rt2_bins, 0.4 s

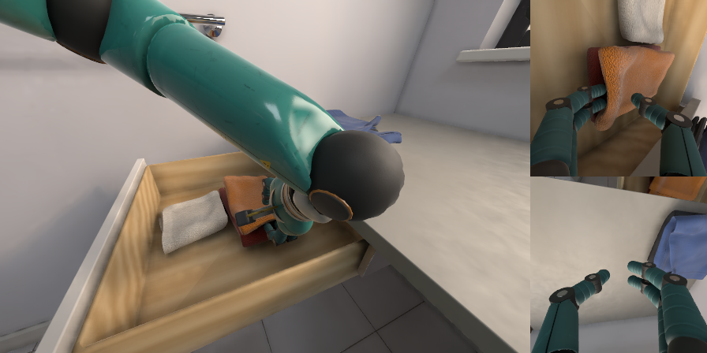R 433 -194 1015, 23 -2 -97, 71 69 15, 24, tips 0 -21 145, 12 20 146, -12 20 146. L 450 78 730, 53 39 -75, 61 44 66, 35, tips 0 26 146, 12 -25 147, -12 -25 147. Base. Head 14 32. Camera 189 22 981, 83 21 -52, 25 -97 0

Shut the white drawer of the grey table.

0 128 128 128 128 128 128 205 128 128 128 128 128 128 128 128 128 113 117 139 128 128 128 186 128 128 128 128 128 128 128 128 128 128 128 128 128 128
